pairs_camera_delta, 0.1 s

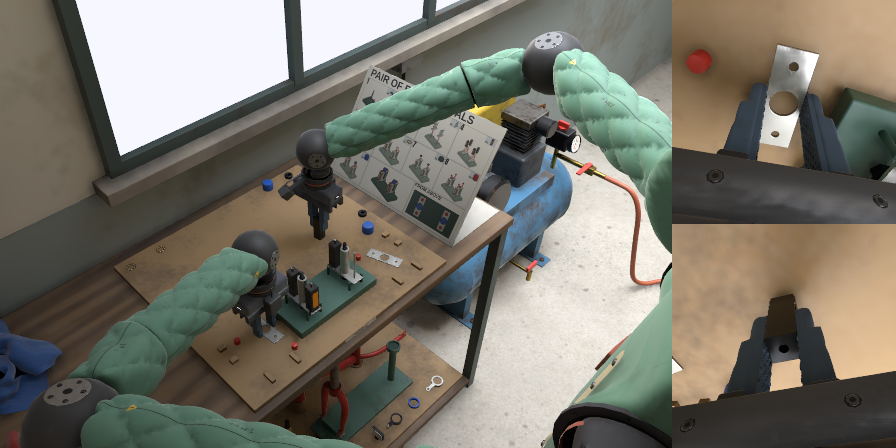R -40 -3 1497, 1 75 66, -77 -42 49, 19. L -147 209 1311, 1 75 67, 66 -51 56, 27. Camera 1050, -1 -75 -66

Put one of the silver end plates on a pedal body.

R: position x=+4 y=-12 z=-22 rotation rx=+0.5 ry=+4.5 rz=+4.0 grip=-19 | L: position x=+0 y=+0 z=+0 rotation rx=+0.0 ry=+0.0 rz=+0.1 grip=-27
